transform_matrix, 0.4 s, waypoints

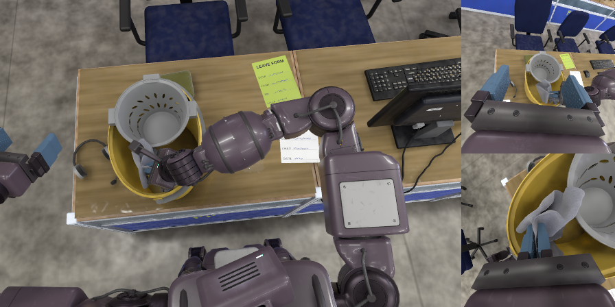R 464 217 1065, 23 60 -77, 94 -35 0, 6. L 462 382 1352, 85 -26 -46, -24 -96 10, 94. Camera 235 33 1902, 29 -4 -96, -11 -99 1
right matrix: 0.266 0.937 0.225 0.464 0.722 -0.349 0.597 0.217 0.638 0.004 -0.770 1.065; gripper: 0.006
left matrix: 0.470 -0.243 0.849 0.462 -0.028 -0.965 -0.261 0.382 0.882 0.099 -0.460 1.352; gripper: 0.094

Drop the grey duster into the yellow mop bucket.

right matrix: 0.127 0.986 0.110 0.464 0.778 -0.168 0.605 0.217 0.615 0.009 -0.789 1.065; gripper: 0.008
